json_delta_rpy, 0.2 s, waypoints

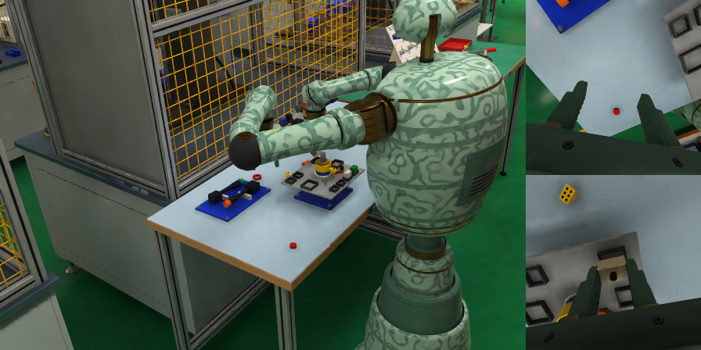R 450 41 130, 1 0 -100, 24 -97 0, 31. L 369 331 211, 1 1 -100, -48 -88 -1, 62. Base. Camera -819 1202 990, 71 -51 -49, -62 -78 -7

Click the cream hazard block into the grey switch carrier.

{"right": {"position": {"x": 0.2, "y": -0.1, "z": -0.2}, "rotation": {"roll": 0.1, "pitch": 0.0, "yaw": 0.0}, "grip": 0.00}, "left": {"position": {"x": 0.6, "y": -1.0, "z": -0.2}}}
